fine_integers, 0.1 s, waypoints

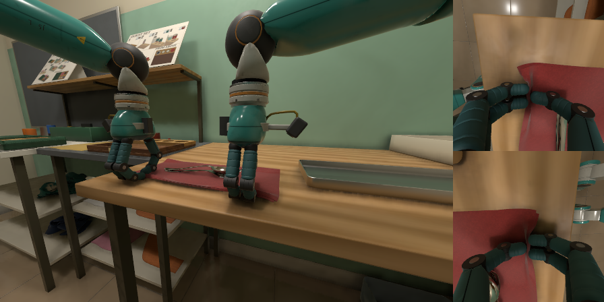R 416 75 -1, 0 0 -100, -100 1 0, 2, tips 0 -12 129, 12 8 130, -12 7 130. L 420 316 -1, 0 0 -100, 100 -1 0, 2, tips 0 11 129, 12 -7 130, -12 -8 130. Base. Camera 176 30 121, 93 31 -18, 32 -95 0
41618,7550,-116,-22106,22302,52,194,0,-1153,12860,1151,798,13013,-1151,703,13013,41995,31565,-107,-22282,-22132,-33,180,0,1148,12871,1151,-734,13026,-1151,-750,13023,0,0,0

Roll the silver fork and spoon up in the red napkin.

41592,7532,-311,-22161,22333,12,38,0,-853,12960,1151,398,13113,-1152,303,13113,41931,31754,-307,-22265,-22136,-98,0,0,848,12971,1152,-234,13126,-1152,-373,13024,8,25,0
